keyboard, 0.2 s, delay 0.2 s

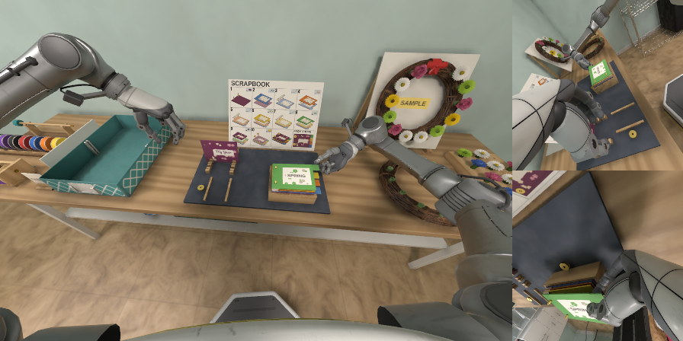R 227 474 452, -92 0 -40, 2 100 -4, 5, tips 16 35 134, 17 66 136, 7 47 80, -11 43 71. L -266 321 412, 0 100 0, -100 0 -8, 35, tips 14 -25 134, 25 -76 135, 6 -77 135, -11 -44 71. Base. Head -3 48. Camera 569, 0 75 67, 100 0 0

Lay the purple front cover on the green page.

R> d12 r5 w4
